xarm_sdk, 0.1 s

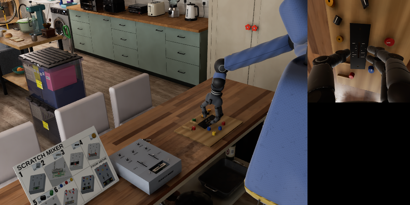R 752 -509 48, 20 0 -98, -98 1 -20, 46, tips 0 -35 177, 15 33 178, -15 34 178. Base. Camera -265 1044 1087, 62 -64 -45, -73 -68 -5
arm.set_servo_cartesian([752.0, -508.6, 48.5, -168.3, 0.2, -90.6])
arm.set_gripper_position(256)
arm.move_thumb(0.0, -35.0, 176.7)
arm.move_index(15.2, 33.3, 178.3)
arm.move_middle(-15.2, 33.6, 178.2)
base.move(0.0, 0.0, 0.0)

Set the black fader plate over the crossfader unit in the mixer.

arm.set_servo_cartesian([751.4, -508.8, 43.7, -168.3, 0.2, -90.7])
arm.set_gripper_position(258)
arm.move_thumb(0.0, -35.5, 176.3)
arm.move_index(15.2, 33.2, 178.3)
arm.move_middle(-15.2, 33.6, 178.3)
base.move(-0.1, 0.0, 0.0)
